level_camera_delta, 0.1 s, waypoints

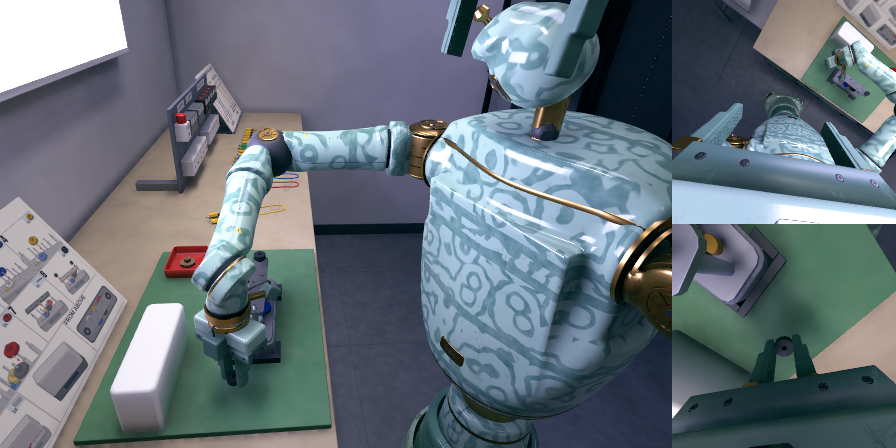R -150 575 503, 0 100 -1, 87 0 -50, 23. L 142 37 383, -15 99 -8, -44 0 90, 110. Base. Camera 631, 2 48 88, 100 -4 0

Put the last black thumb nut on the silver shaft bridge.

R501483506500475501490 L500500500 B500500500
